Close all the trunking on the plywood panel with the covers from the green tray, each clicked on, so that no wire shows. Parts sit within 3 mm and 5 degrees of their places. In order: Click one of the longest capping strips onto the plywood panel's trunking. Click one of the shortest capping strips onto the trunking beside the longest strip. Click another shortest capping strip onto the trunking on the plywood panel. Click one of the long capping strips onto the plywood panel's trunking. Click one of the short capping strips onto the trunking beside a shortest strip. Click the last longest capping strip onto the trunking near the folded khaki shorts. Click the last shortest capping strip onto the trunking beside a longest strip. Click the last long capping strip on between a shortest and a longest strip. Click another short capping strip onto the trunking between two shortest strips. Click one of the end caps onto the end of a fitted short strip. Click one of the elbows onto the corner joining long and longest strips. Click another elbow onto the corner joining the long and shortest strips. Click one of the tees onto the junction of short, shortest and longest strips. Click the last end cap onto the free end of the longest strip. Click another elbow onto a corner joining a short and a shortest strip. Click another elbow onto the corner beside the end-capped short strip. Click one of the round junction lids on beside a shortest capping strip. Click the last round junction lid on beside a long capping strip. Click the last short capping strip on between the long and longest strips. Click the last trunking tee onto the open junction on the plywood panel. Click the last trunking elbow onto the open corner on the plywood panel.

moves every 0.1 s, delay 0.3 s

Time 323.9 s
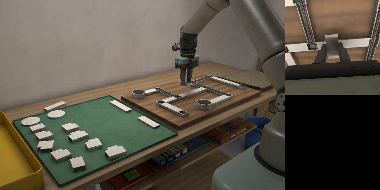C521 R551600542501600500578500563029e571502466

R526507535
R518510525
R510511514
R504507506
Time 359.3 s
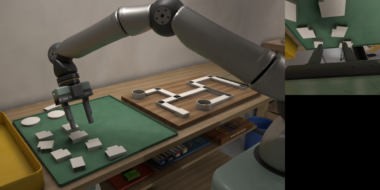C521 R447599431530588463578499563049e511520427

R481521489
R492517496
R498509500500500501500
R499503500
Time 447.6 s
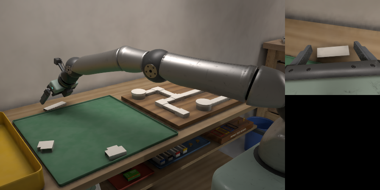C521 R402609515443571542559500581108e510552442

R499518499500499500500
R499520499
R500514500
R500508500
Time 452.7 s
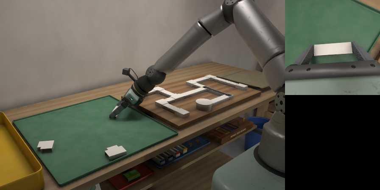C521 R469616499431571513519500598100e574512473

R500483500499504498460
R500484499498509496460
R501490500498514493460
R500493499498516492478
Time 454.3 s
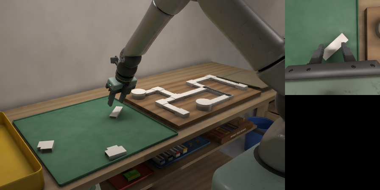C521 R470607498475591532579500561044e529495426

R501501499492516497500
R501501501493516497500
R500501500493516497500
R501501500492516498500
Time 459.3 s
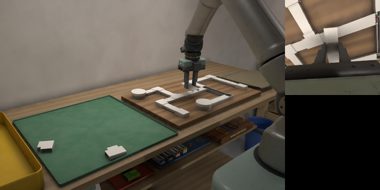C521 R556601531500600501590500544029e561494454

R546505518501490500500
R541507515500491500500
R530510511500494500500
R516512506500496500500
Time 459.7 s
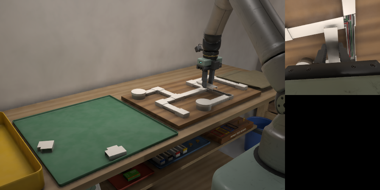C521 R577602539499600501582500557029e571497461

R506507502
R502502501
hold
R500500500
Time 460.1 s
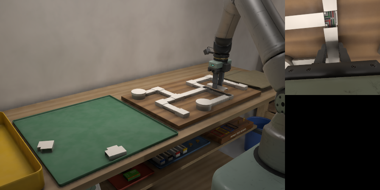C521 R586606543499600500578500563029e576501465

R500501500
R500505500
R500509500
R500511500
R500511500
R500512500
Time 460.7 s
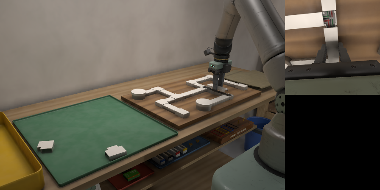C521 R586607543500600501578500563029e576502466

R500513500
R500514500
R500519500
R500520500
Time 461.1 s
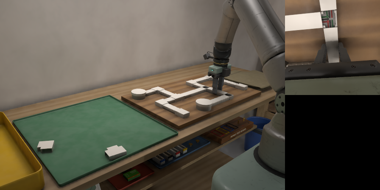C521 R586612543500600501578500563029e576504468

hold
hold
R500509500
R500500500
R500498500
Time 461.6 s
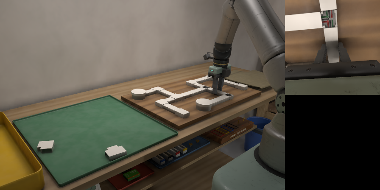C521 R586612543500600501578500563029e576504468

hold
hold
R500500500
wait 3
R500500500500500500510
R500500500500500500509
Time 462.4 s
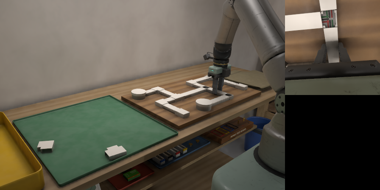C521 R586612543500600501578500563029e576503467

hold
hold
R499496499
R498484498
R492476492
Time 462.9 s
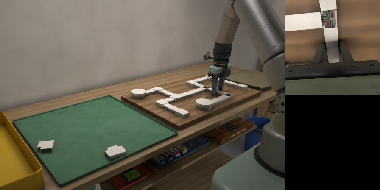C521 R586611543500600501578500563038e576503467

R480478480
R469484470500501500511
R465490465
R464495464499502500500
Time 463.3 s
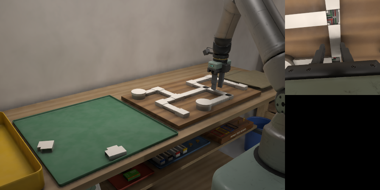C521 R582603538500600501578500563038e574497462

R464498463
R464499463500501500500
R464499464500501500500
R463500464
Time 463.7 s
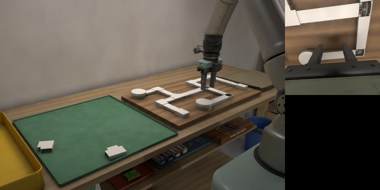C521 R566600523500600500579500561049e568487450

R463501463499501500500
R464500463500502500500
R464500464
R464500464499501500500e486494477
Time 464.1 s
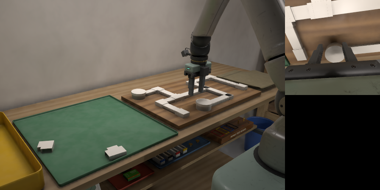C521 R550600506500600501580500560049e562482439

R463500464499501500500
R463500463500501500500
R464500464500501500500
R464500464499501500500
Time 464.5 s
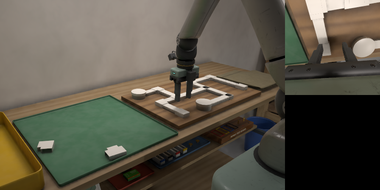C521 R534600490500600500582500558049e556479429

R464500464499502500500
R463500463
R463500463500501500500
R464500464500501500500
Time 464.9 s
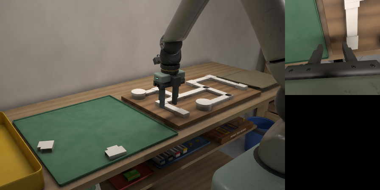C521 R518600474500600500583500556049e552477420

R464500464500501500500
R464501464500501500500
R463501464500501500500
R464501463499501500500
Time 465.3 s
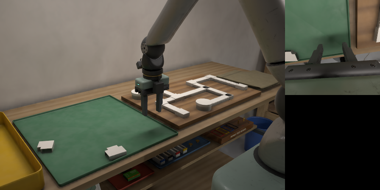C521 R502600458500600500584499555049e547477412

R464503463499501501500
R465506465500502501500
R467509467e479511483
R472512473
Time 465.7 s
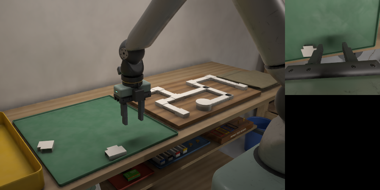C521 R486601442500600500585500553049e540480405

R483515483
R492514492
hold
hold
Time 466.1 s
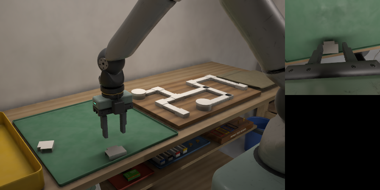C521 R475606430500600500585500552049e532484400

hold
R500500500
R500504500500501500500
R500513501
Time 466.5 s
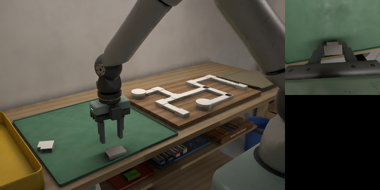C521 R474608429500600500585500552049e531485400

R499519501
R499518500
R500513500
hold
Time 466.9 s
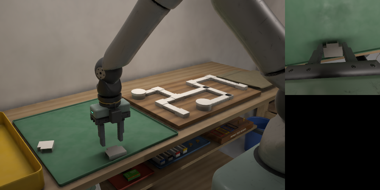C521 R474613430500600500586500551049e528488401

R501502500
R500500500500500500478
hold
R500500500
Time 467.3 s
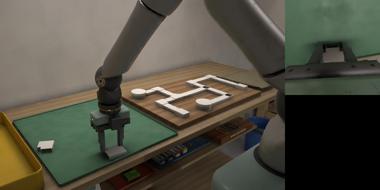C521 R474616429500600500586500551049e527489401

hold
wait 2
R500488501500500500504
R503475504500499500500
R513469515500494500500
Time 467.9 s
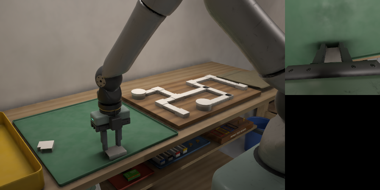C521 R474616429500600500586500551034e527489401

R522471528500489500500
R529478537499485500500
R533487540500484499500
R533494541500483499500
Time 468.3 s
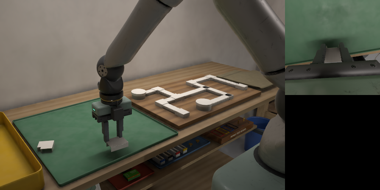C521 R478606434500600500582500557034e536482404

R533497541500483500500
R534499542500483500500
R534499542500483500500
R534500543500483500500
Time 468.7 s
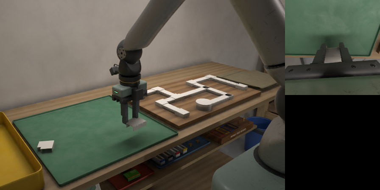C521 R492601452500600500566500575034e544479413

R534500542501483500500
R534500542501483500500
R534500542500483500500e512504521
R534500542500483499500
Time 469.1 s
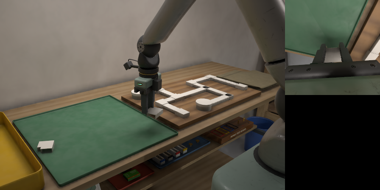C521 R507600470500600499544501590034e551479424

R533500542500483499500
R534500542500483500500
R534500542500483501500
R534500541501482500500
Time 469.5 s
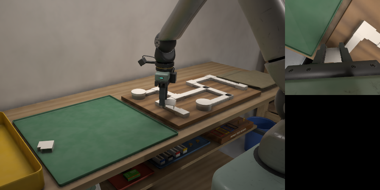C521 R521600489501600500520500598034e557481434

R533500542501482500500
R533500542500483500500
R534500542500483500500
R534501542500483500500
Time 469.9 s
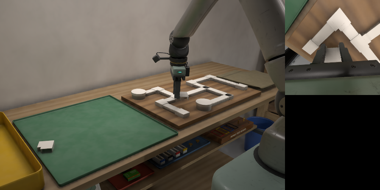C521 R536600508500600500493500600034e564485445

R534501542500483500500
R534501542501483500500
R534501542501483500500
R532503540500484500500
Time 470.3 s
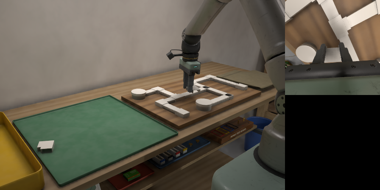C521 R551600526500600499468501595034e573492456

R529505537500485500500
R522507527501489500500
R514508516501494500500
R505506507501497500500
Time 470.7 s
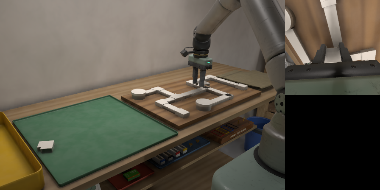C521 R565601544500600499445501583034e581502467

R501503502500499500500e497503502
R500500500
hold
R500500500
